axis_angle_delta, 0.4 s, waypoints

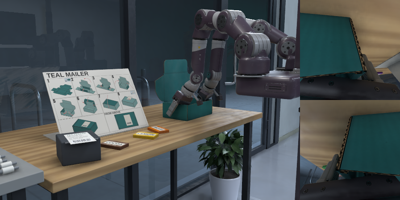R 512 -127 811, 51 -17 -84, -6 97 -23, 52. L 498 133 810, 48 23 -85, -5 97 24, 52. Base. Camera -467 1280 1102, 69 -71 -14, -71 -70 -1

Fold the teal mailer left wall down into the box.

right position: 0.1 -0.4 -0.8; rotation: -0.36 -0.91 0.20 1.2; gripper: 4.4
left position: 0.0 0.3 -0.8; rotation: 0.44 -0.89 0.11 1.5; gripper: 4.4
base: 0.1 0.0 0.0
